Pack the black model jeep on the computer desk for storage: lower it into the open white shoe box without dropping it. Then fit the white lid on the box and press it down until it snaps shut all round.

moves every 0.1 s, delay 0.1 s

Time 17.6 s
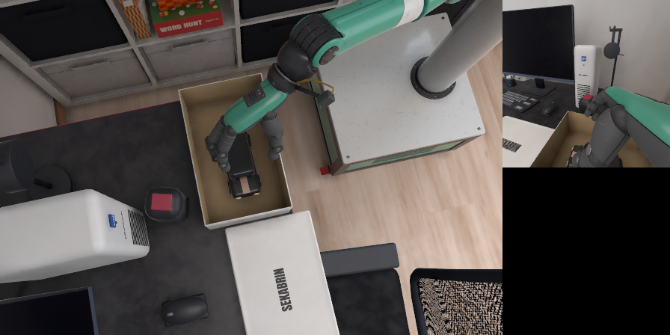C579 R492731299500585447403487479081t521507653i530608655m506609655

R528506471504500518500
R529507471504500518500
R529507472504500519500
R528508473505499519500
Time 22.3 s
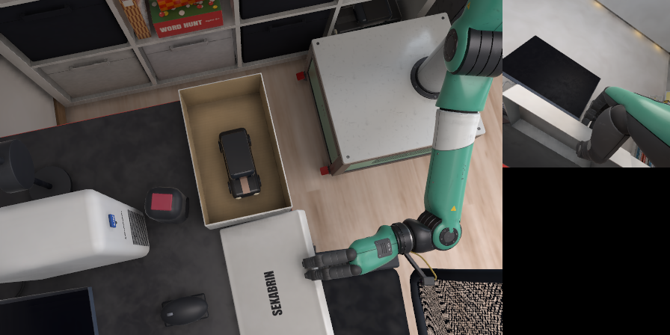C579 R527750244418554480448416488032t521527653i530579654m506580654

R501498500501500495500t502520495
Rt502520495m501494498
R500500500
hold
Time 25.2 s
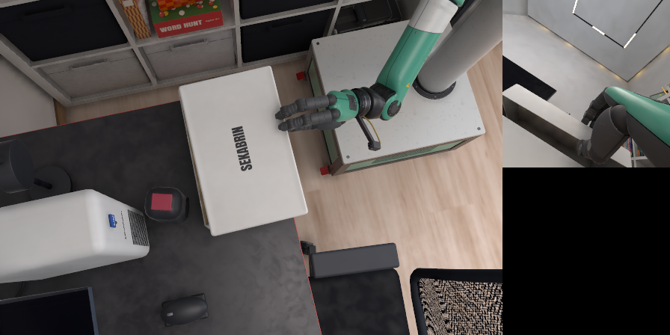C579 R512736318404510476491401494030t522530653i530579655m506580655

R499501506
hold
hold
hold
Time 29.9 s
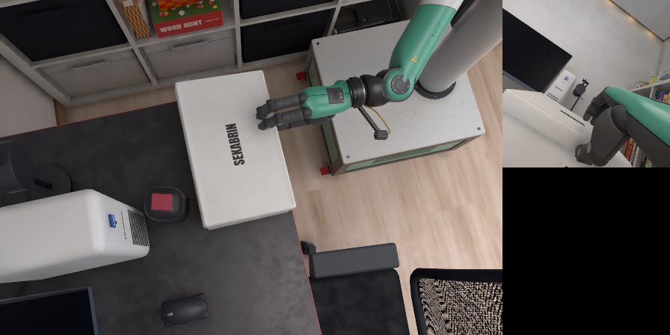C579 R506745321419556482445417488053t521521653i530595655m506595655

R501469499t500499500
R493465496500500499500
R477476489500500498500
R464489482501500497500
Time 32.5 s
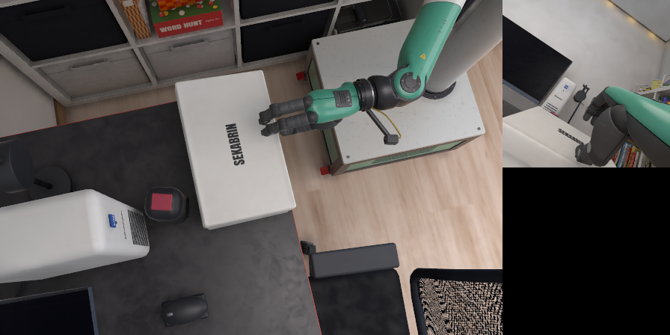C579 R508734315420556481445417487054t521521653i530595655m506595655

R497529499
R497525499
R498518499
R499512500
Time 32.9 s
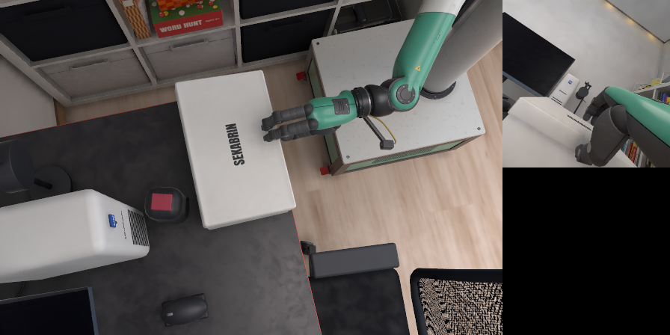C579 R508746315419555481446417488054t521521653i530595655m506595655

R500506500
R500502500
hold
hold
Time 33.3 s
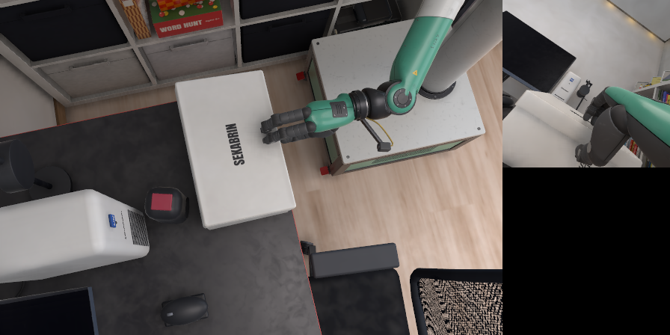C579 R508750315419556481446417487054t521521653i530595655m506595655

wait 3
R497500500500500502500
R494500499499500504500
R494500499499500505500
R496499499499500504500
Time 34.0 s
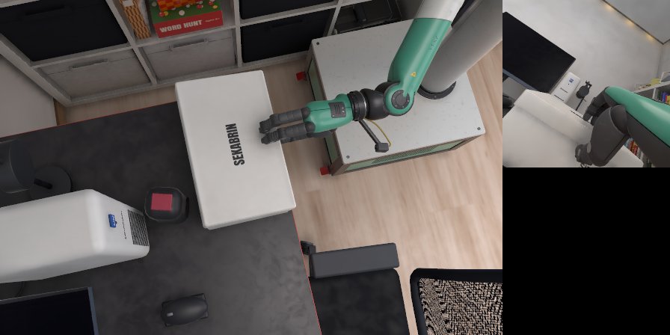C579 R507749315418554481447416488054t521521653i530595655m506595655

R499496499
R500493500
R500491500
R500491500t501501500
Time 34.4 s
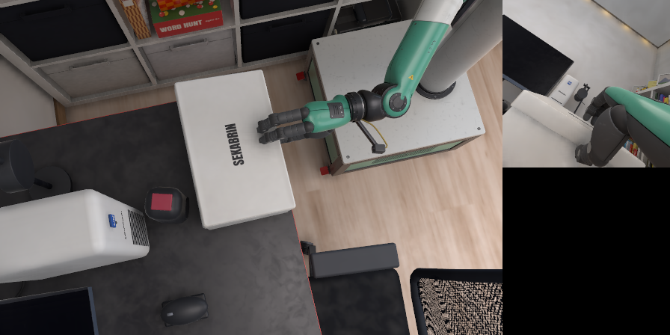C579 R506748314416550480451413489055t521520653i530595655m506595655

R500491500
R500492500
R500495500
Rt500502500
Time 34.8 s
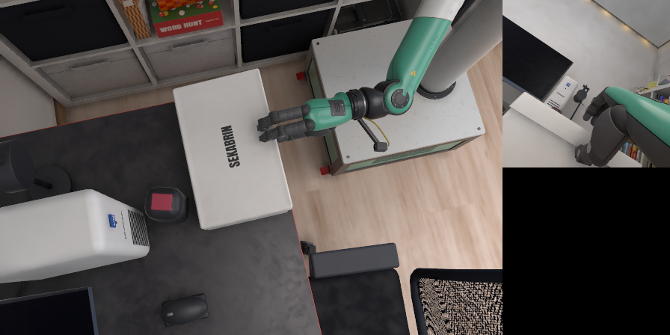C579 R506744314416550480451414489055t521520653i530595655m506595655

hold
hold
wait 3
R503504501t500502500
R507506502
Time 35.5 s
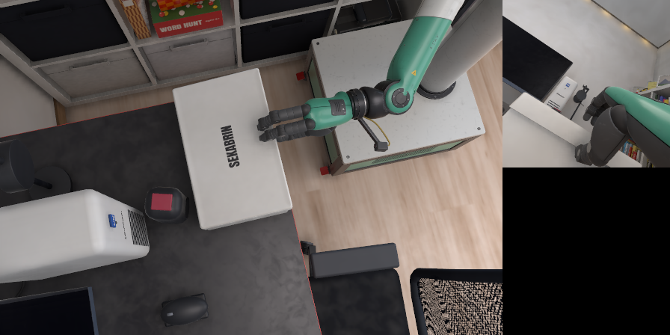C579 R506744314416550480451414489054t521520653i530595655m506595655

R508499501500500499500
R506488501501500497500t500499500
R502474501501500496500
R495465499501500495500
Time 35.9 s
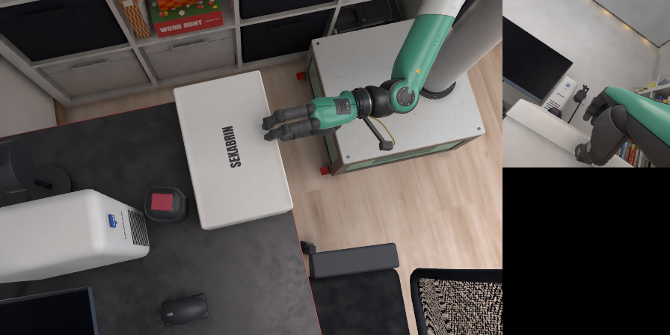C579 R509743315417552481449415488053t522522653i530595655m506595655

R478472495501500495500
R462485491501500495500
R456494490501500496500
R457498491501500497500
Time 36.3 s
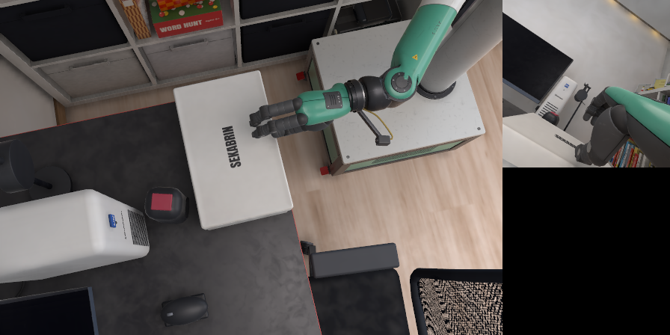C579 R500732313421559482443419487054t522521653i530595655m506595655

R463500492500500498500
R471501493500500498500
R479501495
R486500497500501499500
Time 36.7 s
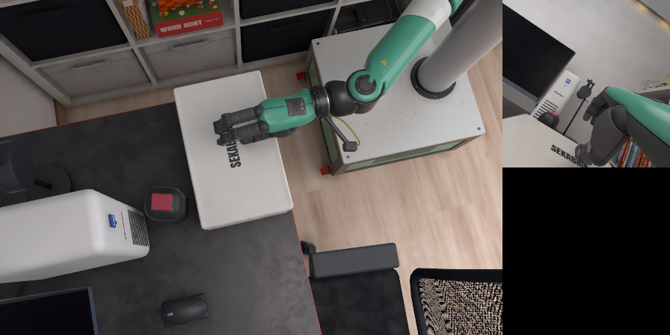C579 R484732309424562482440422486054t522521653i530595655m506595655

R493500499
hold
hold
hold
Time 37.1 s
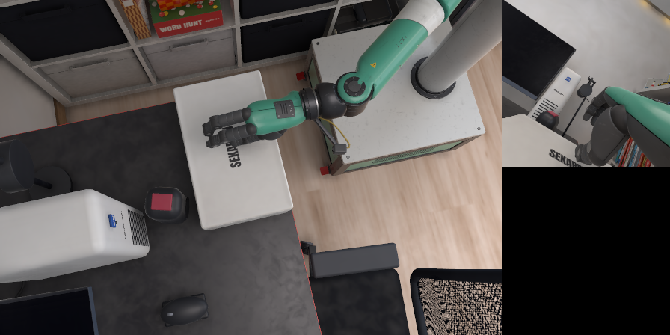C579 R480732308424563483439422487054t522521653i530595655m506595655

hold
R500505500
R501509500
R500510500
R500511500
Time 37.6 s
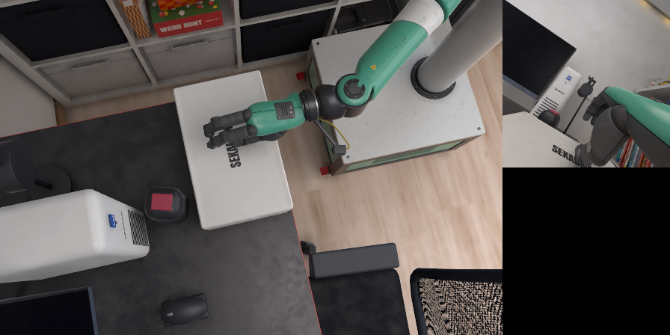C579 R480734308424563483439422486054t522521653i530595655m506595655

R500511500
R500510500
R499511500
R499511500t500493501
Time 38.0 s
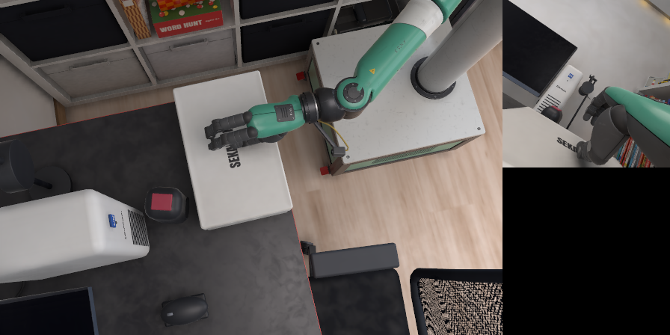C579 R480737308424563482439422487048t522527653i530595655m506595655

R499509500t500489501
R498508500501500500500t500486501
R498507500t500483502
Rt500481502
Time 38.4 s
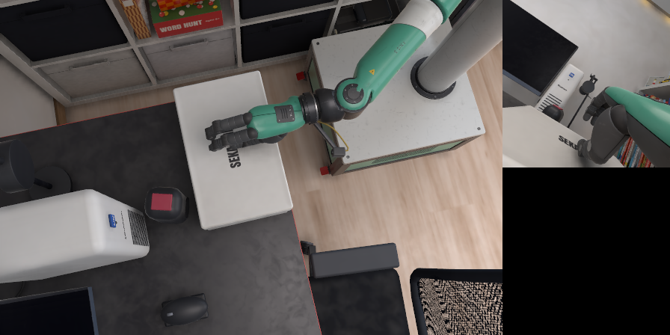C579 R481739308425563483438423486044t521531652i530595655m506595655

R498506500t500479502i500501500m500501500
R499499500t500471501i500506500m500506500
R499491501t501463499i500512500m500512500
R500480501t501460498i500511500m500511500
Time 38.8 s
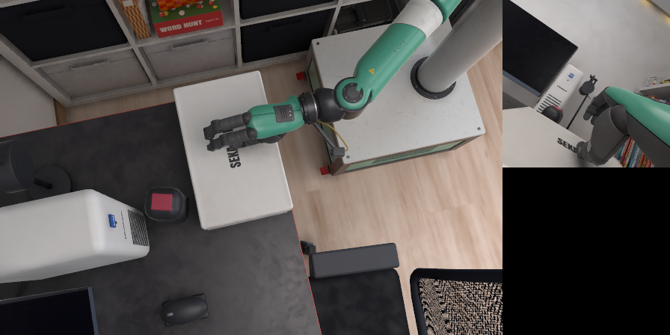C579 R480737308424563483439422486055t521523653i530599655m506599655

R502472501t501466496i500507500
R508469502t501478496
R514468503t499503500
R522472505t499518503
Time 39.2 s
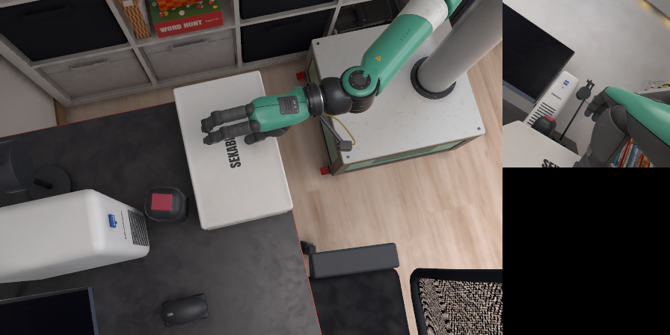C579 R483725309424563483438422486102t523486650i530608655m506608655

R527477506t499520503
R526482507
R521486505t500506500
R516490503
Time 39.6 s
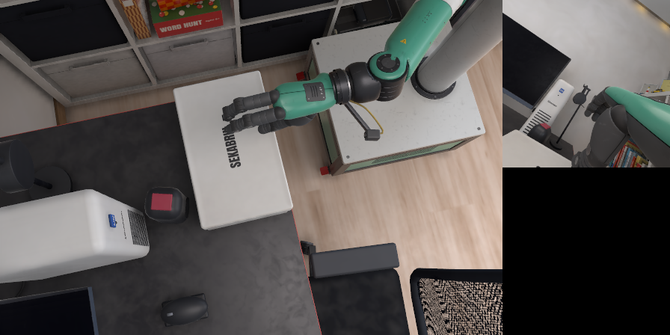C579 R493715311424563483439422486081t522506653i530608655m506608655

R511493502
R505496501
hold
hold
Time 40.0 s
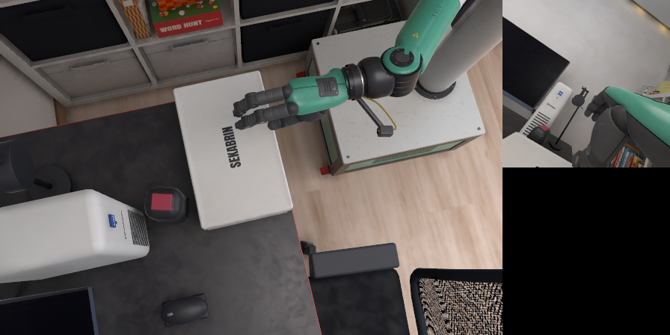C579 R497713312424563483439422486080t522508653i530608655m506608655

hold
hold
hold
hold
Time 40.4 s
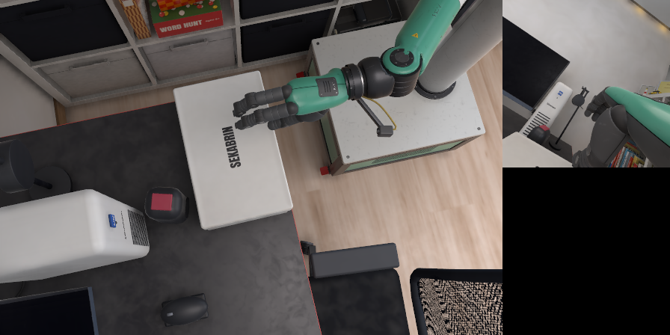C579 R497713312424563483439422486080t522508653i530608655m506608655

hold
hold
hold
hold
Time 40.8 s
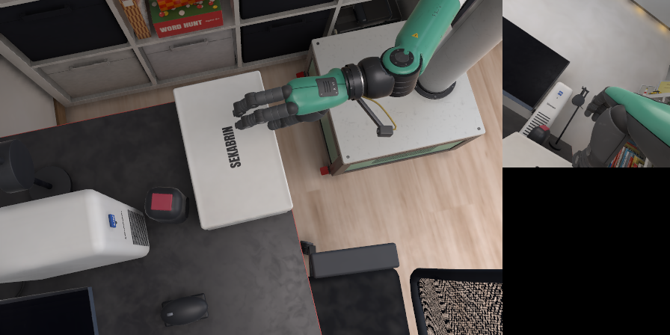C579 R497713312424563483439422486080t522508653i530608655m506608655

done
